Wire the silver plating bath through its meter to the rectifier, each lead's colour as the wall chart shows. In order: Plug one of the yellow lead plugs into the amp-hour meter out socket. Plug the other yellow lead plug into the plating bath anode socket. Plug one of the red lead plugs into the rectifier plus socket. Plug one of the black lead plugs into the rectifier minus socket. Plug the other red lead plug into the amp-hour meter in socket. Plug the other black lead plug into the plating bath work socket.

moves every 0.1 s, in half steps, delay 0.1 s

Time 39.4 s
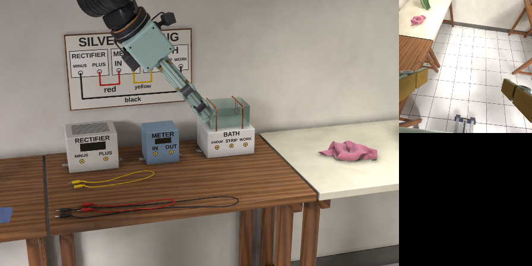C521 R497608577557579522530505405176e373455530

hold
B501500503
B504500509
B508500519
B512500529
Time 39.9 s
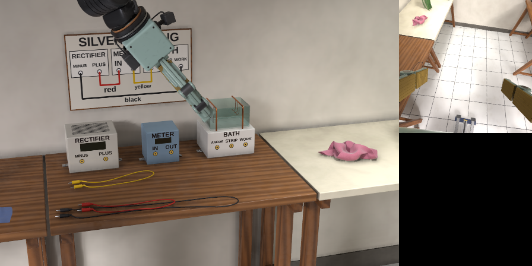C521 R497608580557579523532505405176e374455531

B515500538
B519499546
B523498554
B527497562
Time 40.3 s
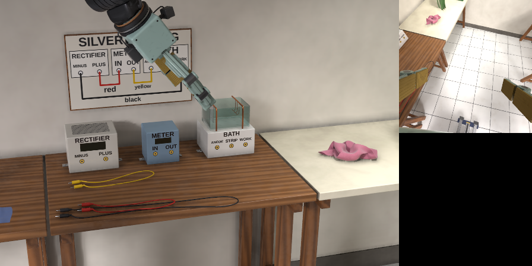C521 R494607604553579530544505410176e379455539

B530496568
B532494574
B534491578
B535489581
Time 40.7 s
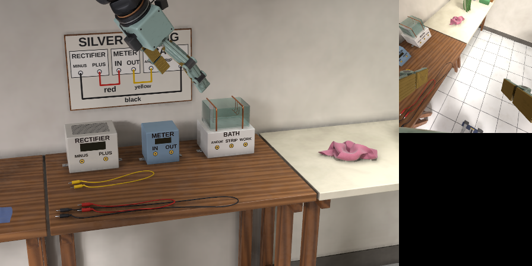C521 R487607634547579539560504420176e385455547

B535487583
B535484584
B534482583
B532481582
